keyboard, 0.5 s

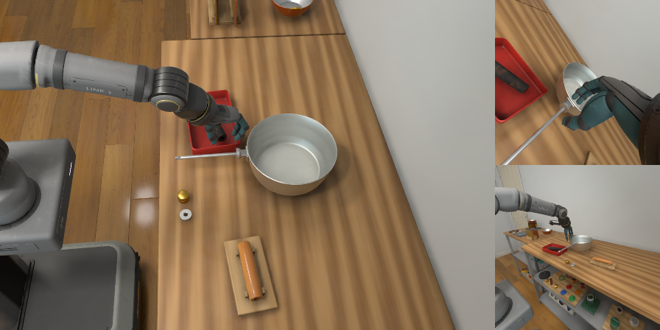R -20 731 603, 0 100 0, 93 0 36, 36, tips 12 15 105, 20 64 105, 6 63 106. Base. Camera 868, 3 81 59, 100 -4 0

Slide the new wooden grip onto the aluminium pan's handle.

> d34 s131 e4
